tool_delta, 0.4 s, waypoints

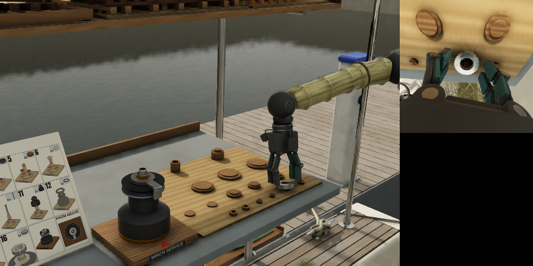R 278 637 1345, 8 98 -18, 90 0 45, 70. Camera 684, 0 34 94, 100 -1 0

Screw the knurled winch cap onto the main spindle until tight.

R501501512500500500500
